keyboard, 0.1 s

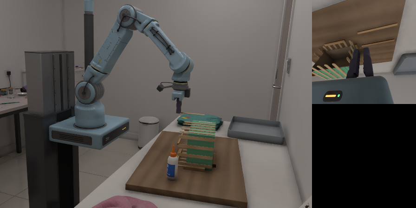R 109 283 1182, 0 100 0, 23 0 97, 10. Base. Camera 451, 1 22 98, 100 -4 0

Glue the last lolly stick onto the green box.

> d6 r2 s17 x10
